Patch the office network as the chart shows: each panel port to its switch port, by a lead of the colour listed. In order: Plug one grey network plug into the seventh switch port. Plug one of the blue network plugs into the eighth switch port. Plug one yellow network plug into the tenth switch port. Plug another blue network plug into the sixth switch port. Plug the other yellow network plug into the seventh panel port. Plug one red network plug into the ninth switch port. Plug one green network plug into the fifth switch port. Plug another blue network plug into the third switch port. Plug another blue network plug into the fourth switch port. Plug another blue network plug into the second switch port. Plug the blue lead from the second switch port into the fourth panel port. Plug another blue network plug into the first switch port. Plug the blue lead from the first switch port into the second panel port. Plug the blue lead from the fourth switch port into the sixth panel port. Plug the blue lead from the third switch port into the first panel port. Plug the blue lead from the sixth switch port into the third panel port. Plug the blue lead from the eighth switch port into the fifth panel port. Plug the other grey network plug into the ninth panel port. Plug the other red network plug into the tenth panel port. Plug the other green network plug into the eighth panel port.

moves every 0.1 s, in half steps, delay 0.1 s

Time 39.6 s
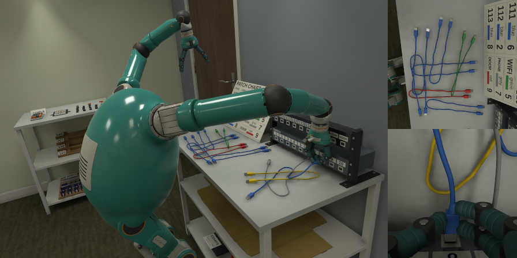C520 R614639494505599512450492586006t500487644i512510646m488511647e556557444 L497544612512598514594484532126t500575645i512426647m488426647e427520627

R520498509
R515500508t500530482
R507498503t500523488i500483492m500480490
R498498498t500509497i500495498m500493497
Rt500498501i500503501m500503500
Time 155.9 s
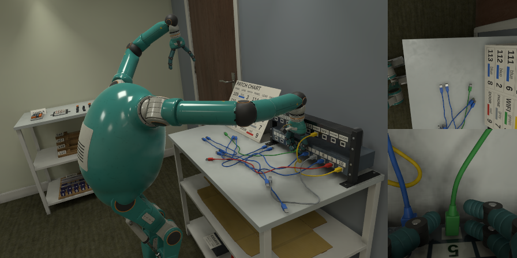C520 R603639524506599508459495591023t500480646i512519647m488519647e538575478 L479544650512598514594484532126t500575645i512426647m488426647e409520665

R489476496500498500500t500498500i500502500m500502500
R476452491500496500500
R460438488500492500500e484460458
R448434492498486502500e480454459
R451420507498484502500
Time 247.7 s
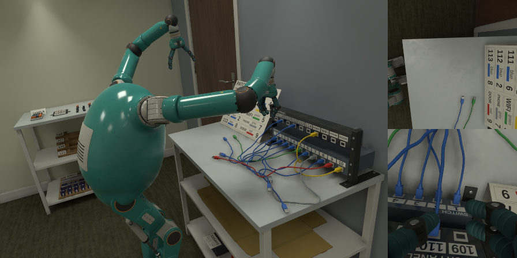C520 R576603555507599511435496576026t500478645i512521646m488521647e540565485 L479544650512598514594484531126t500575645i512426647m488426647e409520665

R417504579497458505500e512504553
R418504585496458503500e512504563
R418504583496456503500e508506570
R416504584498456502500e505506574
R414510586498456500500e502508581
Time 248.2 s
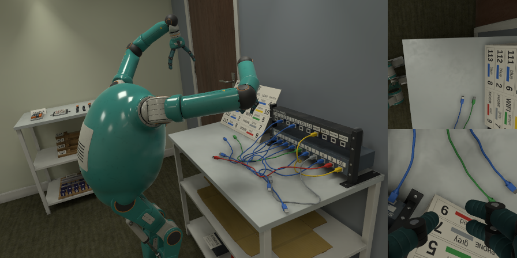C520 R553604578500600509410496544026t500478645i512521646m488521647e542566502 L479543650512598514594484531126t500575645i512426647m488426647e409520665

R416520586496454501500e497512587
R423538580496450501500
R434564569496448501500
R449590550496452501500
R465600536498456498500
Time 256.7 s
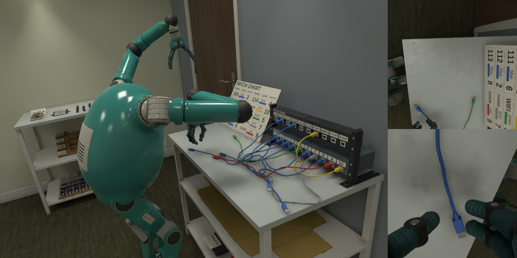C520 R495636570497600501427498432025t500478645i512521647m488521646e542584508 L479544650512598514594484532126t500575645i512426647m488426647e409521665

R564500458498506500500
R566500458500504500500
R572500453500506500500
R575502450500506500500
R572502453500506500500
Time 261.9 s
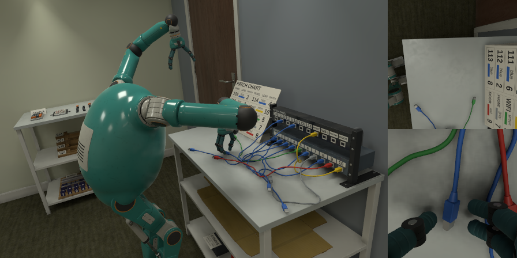C520 R527643557497600501422498438023t500481644i512520646m488520646e539580482 L479544650512598514594484532126t500575645i512426647m488426647e409521665

R501468504t500500501i500499500m500500501
R500490500t500491503i500505502
hold
R500500500m500503501
R500502500502502498500t500503501i500497501m500496501
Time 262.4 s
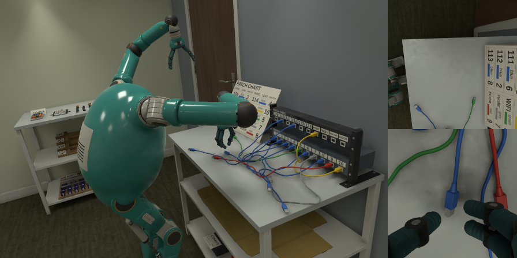C520 R527639557497600501422498438024t500479645i512520646m488520646e539578483 L479544650512598514594484532126t500575645i512426647m488426647e409521665

R497510496515512480500m500495500
R495520491528522459500t500505500i500495500m500495500
R492528487531526453500t500504499i500497499m500496499
R492532489530526455500t500511496i500492497m500491497
R495532497520518469500t500504499i500497499m500497499e491552493
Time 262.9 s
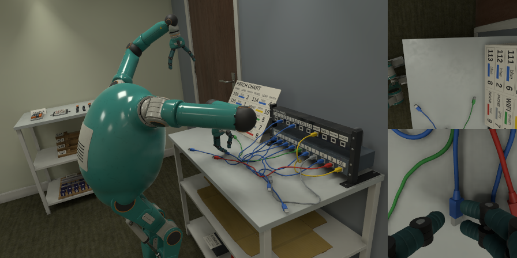C520 R527645555531593519418536456010t500486644i512514646m488513646e537582476 L479544650512598514594484531126t500575645i512426647m488426647e409521665

R498530500510508484500t500498501i500500501m500501501
R505520503
R509508505498500502500m500503501
R515504506490500516500
R517506507482500531500i500502501
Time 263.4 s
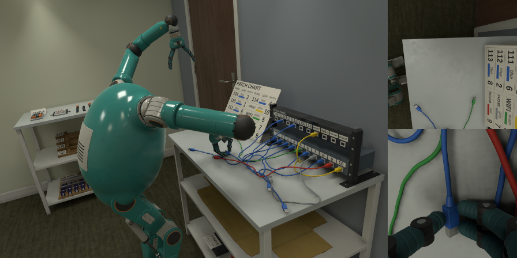C520 R528648556534592519417539460012t500484645i512513646m488513646e536586476 L478544650512598514594484532126t500575645i512426647m488426647e409520665

R517508507480498539500m500502500
R513510506482498539500m500502501
R509510505481500537500i500503501
R507510503483500535500i500503502
R507508503484498531500
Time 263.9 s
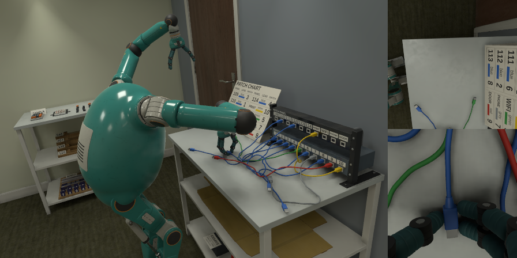C520 R530649557501600503410502456013t500484645i512513646m488514646e538584482 L479544650512598514594484532126t500575645i512426647m488426647e409520665

R504508501489498524500t500501500i500503502m500502501
R498508498497498507500m500499500
R493508497505500491500t500498501i500494499m500495499
R493508497507500491500i500492499m500493499
hold
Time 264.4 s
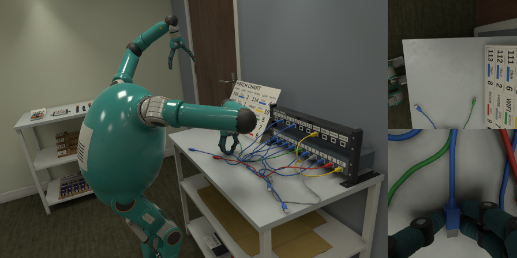C520 R530649557497600501411498455012t500484645i512513647m488512647e539584482 L478544650512598514594484531126t500575645i512426647m488426647e409520665

Ri500499500m500499500
Rt500514494i500491496m500492496
Rt500526487i500482491m500482491
Rt500533481i500475487m500475487
Rt500531482m500476487
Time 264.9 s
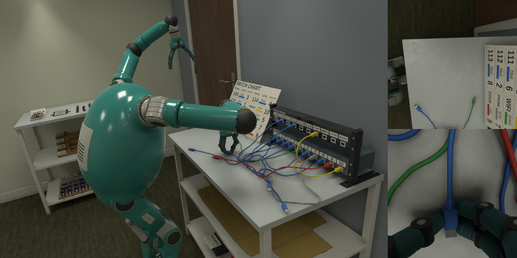C520 R530649557498600502411499455008t500486644i512511646m488511646e538584482 L479544650512598514594484532126t500575645i512426647m488426647e409520665

hold
hold
R500476498500502502500
R499444496500506502500
R499418494500516502500
R496410488500526502500
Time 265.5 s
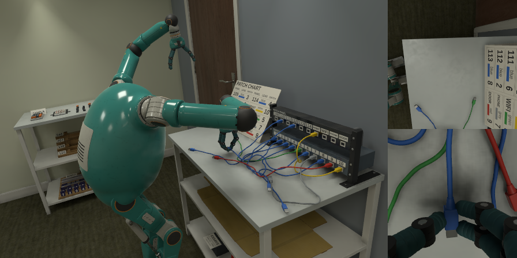C520 R530639556497600502408498461007t500486644i512511646m488511646e539579481 L479544650512598514594484532126t500575645i512426647m488426647e409520665

R498404486500530502500
R498400484501534504500
R494400477501540504500
R492410461501546504500
R494458432501550504500
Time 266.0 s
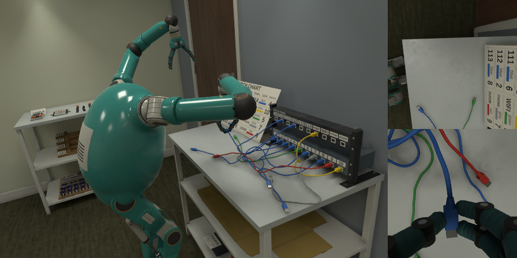C520 R529615552496600505401496491007t500486644i512511646m488511646e537568476 L479544650512598514594484532126t500575645i512426647m488426647e409520665

R501504403503550504500
R520510390503548506500
R538490389503546504500
R553478395502544502500
R566472401502544502500e410432451
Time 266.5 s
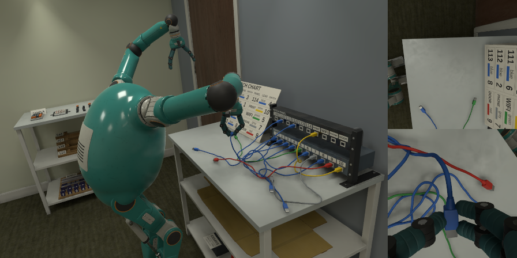C520 R536611522496599510408493539007t500486644i512511646m488511646e512545447 L479544650512598514594484531126t500575645i512426647m488426647e409520665

R582476417502544502500
R599482430504546501500
R612490449502544502500
R619496468502542500500
R622500488502542500500
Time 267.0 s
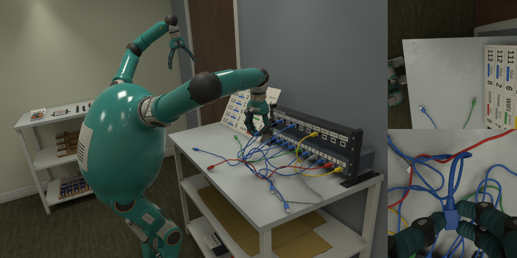C520 R559606505499599514429490569007t500486644i512511646m488511646e506542444 L479544650512598514594484532126t500575645i512426647m488426647e409521665

R621500500502542498500
R618504517502538498500
R610510530502532498500
R593522537500520498500
R576530535500508498500
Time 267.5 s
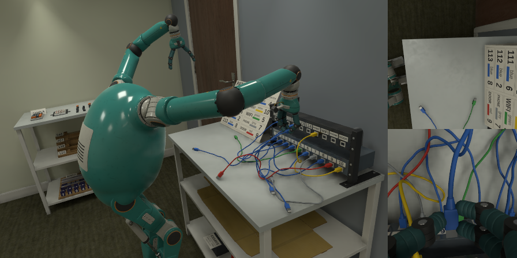C520 R592609508504599516457487590007t500486644i512511646m488511646e527560459 L479544650512598514594484532126t500575645i512426647m488426647e409521665

R561526529499502496500
R548518523
R526510514m500475487
hold
hold
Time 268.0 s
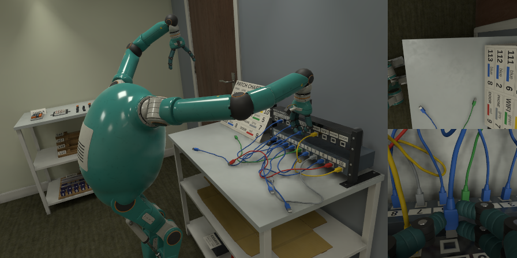C520 R603613513505599516458488590007t500486644i512511646m488511646e534566469 L479544650512598514594484532126t500575645i512426647m488426647e409521665

hold
hold
R513502504498500502500
R521504505499498504500
R521502507499498504500
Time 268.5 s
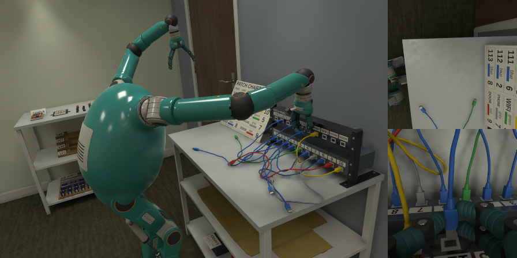C520 R605614513504599515458488590007t500486644i512511646m488511646e536566472 L479544650512598514594484532126t500575645i512426647m488426647e409521665

R517498506
R517496507
R520498509
R520498511
R518498509t500523488i500481491m500480490
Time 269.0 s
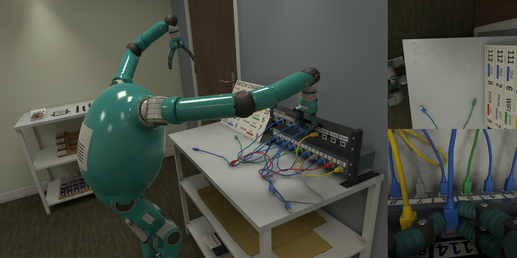C520 R608613514502599514458488590007t500486644i512511646m488511646e538567480 L478544650512598514594484531126t500575645i512426647m488426647e409521665

R509498505t500508497i500493498m500493498
R502498502t500499500i500501500m500501500
R498500500
R496500501
R494500499
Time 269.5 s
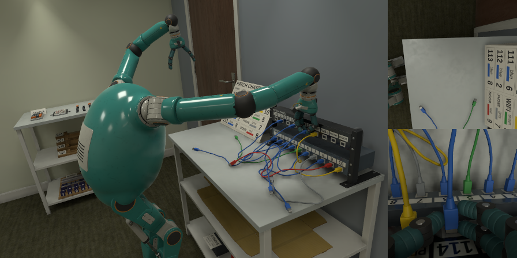C520 R608613514503599515458488590012t500484645i512513647m488512646e538567477 L479544650512598514594484532126t500575645i512426647m488426647e409521665

R491498497e494492485
Ri500498499
Rt500502499
Rm500498499
Rt500509497i500492497m500492497
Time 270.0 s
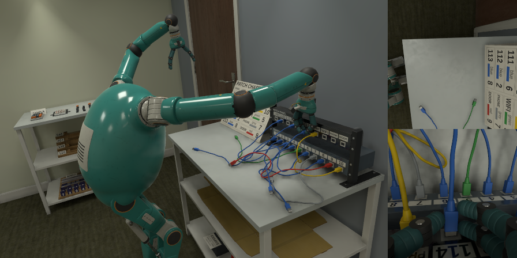C520 R607613514503599515458488590010t500485644i512512646m488512646e537566476 L479544650512598514594484532126t500575645i512426647m488426647e409521665

Rt500518492i500486494m500485493
Rt500521490i500483493m500482492
hold
R506500501t500520490i500483493m500482492
R517500506
R522500509t500521489i500482492m500481491
